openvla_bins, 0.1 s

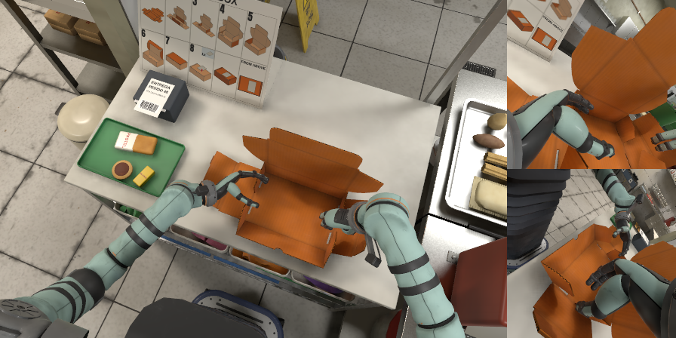R 203 141 872, 27 38 89, -88 -27 38, 30, tips 12 17 104, 17 60 105, 3 61 105. L 16 58 933, 93 38 -1, -31 75 -59, 67, tips 12 0 105, 17 -78 106, 4 -80 105. Base. Camera 978, -2 -38 -93

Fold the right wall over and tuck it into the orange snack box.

127 130 127 128 128 128 96 128 128 128 128 128 128 128 128 128 128 128 128 128 128 128 220 128 128 128 128 128 128 128 128 128 128 128 128
